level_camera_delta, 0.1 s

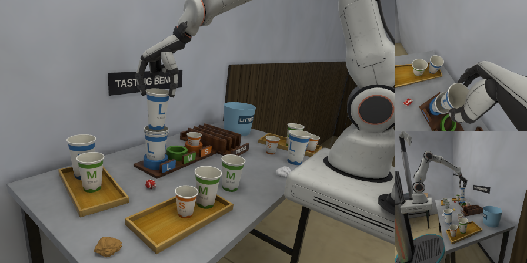R -129 174 950, 4 100 -1, -96 4 27, 78, tips 22 13 177, 34 113 178, 9 112 178, -14 58 89, -30 56 80. Base. Camera 1271, 2 31 95, 100 -7 0

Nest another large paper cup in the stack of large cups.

R497540499499500496484t499505500i500498500m500497500r500500499l500501499 B500500500
